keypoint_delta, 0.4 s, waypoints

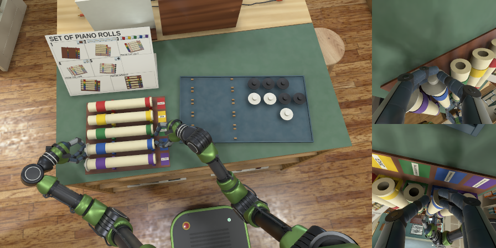R -126 1141 294, -67 74 -6, 30 20 -93, 17, tips 0 -18 145, 12 17 147, -12 17 147. L -449 1154 246, 44 84 31, 23 -44 87, 6, tips 0 14 144, 12 0 144, -12 -17 147. Base. Camera 1194, 0 95 30, 100 0 0

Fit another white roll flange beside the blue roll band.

R499500499502502496499500504t500500500i500500500m500499500 L501499500498502500498502500t500501500i500500500m500499500 B500500500
